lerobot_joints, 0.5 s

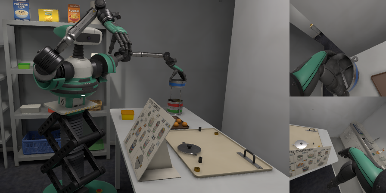R joints 113 33 -52 92 71 -115 49, 495 -136 1275, 0 0 -100, 100 0 0, 96, tips 15 -12 123, 21 106 124, 4 106 125, -13 107 122, -28 104 102. L joints 50 113 -49 80 87 -57 37, 352 751 1034, 0 -1 -100, -54 -84 1, 96, tips 15 24 117, 21 -115 119, 4 -115 120, -13 -113 119, -28 -108 100. Torso joints 231. Base. Camera 1206 -971 1312, -55 81 -21, 82 57 3
{"right_j1.pos": 113.4, "right_j2.pos": 32.9, "right_j3.pos": -51.9, "right_j4.pos": 92.2, "right_j5.pos": 71.0, "right_j6.pos": -115.3, "right_j7.pos": 49.0, "right_grip.pos": 100, "right_thumb_x.pos": 15.0, "right_thumb_y.pos": -12.0, "right_thumb_z.pos": 123.1, "right_index_x.pos": 21.1, "right_index_y.pos": 105.6, "right_index_z.pos": 124.2, "right_middle_x.pos": 4.0, "right_middle_y.pos": 106.3, "right_middle_z.pos": 125.3, "right_ring_x.pos": -12.5, "right_ring_y.pos": 106.7, "right_ring_z.pos": 121.6, "right_little_x.pos": -28.1, "right_little_y.pos": 104.4, "right_little_z.pos": 102.2, "left_j1.pos": 49.5, "left_j2.pos": 113.0, "left_j3.pos": -48.9, "left_j4.pos": 79.8, "left_j5.pos": 86.8, "left_j6.pos": -57.2, "left_j7.pos": 36.8, "left_grip.pos": 100, "left_thumb_x.pos": 15.2, "left_thumb_y.pos": 23.6, "left_thumb_z.pos": 117.1, "left_index_x.pos": 21.1, "left_index_y.pos": -115.1, "left_index_z.pos": 118.6, "left_middle_x.pos": 4.2, "left_middle_y.pos": -115.4, "left_middle_z.pos": 120.3, "left_ring_x.pos": -12.7, "left_ring_y.pos": -112.6, "left_ring_z.pos": 118.7, "left_little_x.pos": -28.5, "left_little_y.pos": -107.6, "left_little_z.pos": 99.7, "t1.pos": 230.8, "forward.pos": 0.0, "left.pos": 0.0, "turn_left.pos": 0.0}

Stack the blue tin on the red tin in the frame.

{"right_j1.pos": 113.3, "right_j2.pos": 33.0, "right_j3.pos": -51.9, "right_j4.pos": 92.3, "right_j5.pos": 71.0, "right_j6.pos": -115.3, "right_j7.pos": 49.0, "right_grip.pos": 100, "right_thumb_x.pos": 14.9, "right_thumb_y.pos": -12.0, "right_thumb_z.pos": 123.1, "right_index_x.pos": 21.1, "right_index_y.pos": 105.6, "right_index_z.pos": 124.3, "right_middle_x.pos": 3.9, "right_middle_y.pos": 106.3, "right_middle_z.pos": 125.3, "right_ring_x.pos": -12.6, "right_ring_y.pos": 106.7, "right_ring_z.pos": 121.6, "right_little_x.pos": -28.2, "right_little_y.pos": 104.3, "right_little_z.pos": 102.2, "left_j1.pos": 52.4, "left_j2.pos": 111.0, "left_j3.pos": -57.2, "left_j4.pos": 69.6, "left_j5.pos": 92.6, "left_j6.pos": -51.2, "left_j7.pos": 26.1, "left_grip.pos": 100, "left_thumb_x.pos": 12.1, "left_thumb_y.pos": 8.6, "left_thumb_z.pos": 122.1, "left_index_x.pos": 19.5, "left_index_y.pos": -98.0, "left_index_z.pos": 123.7, "left_middle_x.pos": 4.1, "left_middle_y.pos": -104.6, "left_middle_z.pos": 122.7, "left_ring_x.pos": -10.7, "left_ring_y.pos": -103.6, "left_ring_z.pos": 121.7, "left_little_x.pos": -28.5, "left_little_y.pos": -107.7, "left_little_z.pos": 99.7, "t1.pos": 230.8, "forward.pos": 0.0, "left.pos": 0.0, "turn_left.pos": 0.0}
